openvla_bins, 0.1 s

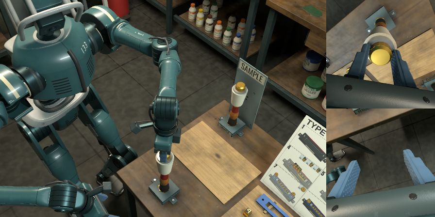R -161 300 1075, 43 36 83, 54 64 -55, 72. L 4 136 1105, -1 66 75, 15 -74 65, 35. Base. Camera 1168, 0 -65 -76

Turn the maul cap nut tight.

128 128 128 128 128 128 167 128 128 128 128 157 161 2 128 128 128
